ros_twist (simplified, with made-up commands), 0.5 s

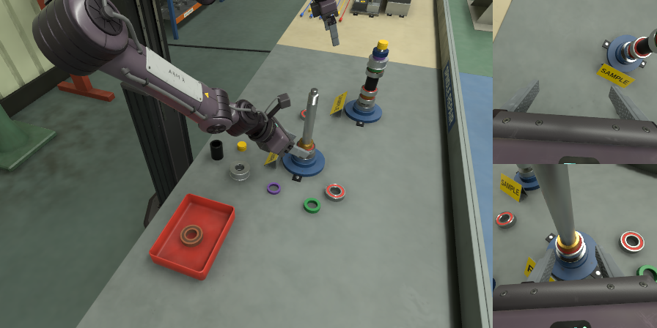R 451 -72 904, 48 59 -65, 77 -63 0, 62. L 380 364 1021, 30 17 -94, 50 -87 0, 110. Base. Camera 648 -691 1477, -35 61 -71, 88 48 -1

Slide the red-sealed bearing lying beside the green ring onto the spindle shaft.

right_twist: {linear: {x: 0.132, y: -0.113, z: -0.031}, angular: {x: 0.02, y: -0.01, z: -0.29}}
right_gripper: {position: 0.071}
left_twist: {linear: {x: 0.000, y: -0.002, z: 0.001}, angular: {x: 0.00, y: 0.00, z: 0.00}}
left_gripper: {position: 0.110}
cmd_vel: {linear: {x: 0.000, y: 0.000}, angular: {z: 0.000}}
